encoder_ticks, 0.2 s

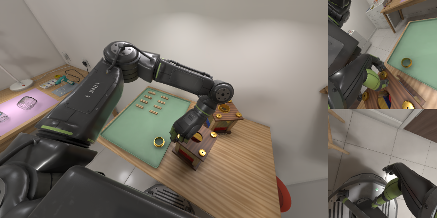R joints -35 14 -4 41 -93 8 -134, -63 -312 445, 37 52 -77, -38 -67 -64, 96, tips 15 -12 123, 21 106 124, 4 106 125, -13 107 122, -28 104 102. L joints 103 6 -105 94 128 -103 -136, 327 31 1017, -1 0 -100, 76 -64 -1, 31, tips 15 -24 124, 23 -70 125, 7 -70 126, -10 -40 66, -22 -39 59. Torso joints 456. Base. Head 19 48. Camera 95 24 1424, 63 22 -74, 32 -95 0
1647,2203,2001,2517,994,2144,528,96,15,-12,123,21,106,124,4,106,125,-13,107,122,-28,104,102,3217,2117,850,3114,3504,876,499,31,15,-24,124,23,-70,125,7,-70,126,-10,-40,66,-22,-39,59,456,0,0,2048,2262,2594

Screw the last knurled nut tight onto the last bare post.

1649,2201,2004,2513,1001,2146,516,96,15,-12,123,21,106,124,4,106,125,-13,107,122,-28,104,102,3220,2117,845,3114,3507,881,495,31,16,-24,124,23,-69,125,7,-70,126,-10,-40,66,-21,-40,60,457,0,0,2048,2262,2594
